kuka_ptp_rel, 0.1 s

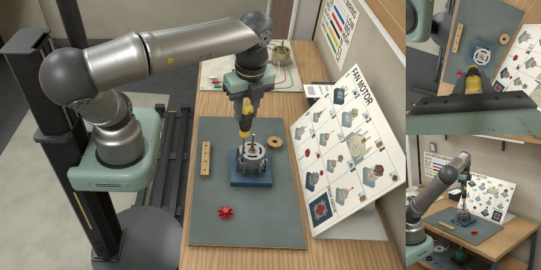R joints -94 -44 -71 113 -40 85 -82, 409 -75 258, -1 2 -100, 91 41 0, 31. Torso joints 469. Base. Camera 342 -717 802, -5 72 -69, 100 5 -2

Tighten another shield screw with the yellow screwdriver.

PTP_REL {A1 1.40, A2 3.07, A3 -1.30, A4 -0.07, A5 2.44, A6 -2.16, A7 9.00}
GRIP(21.7)
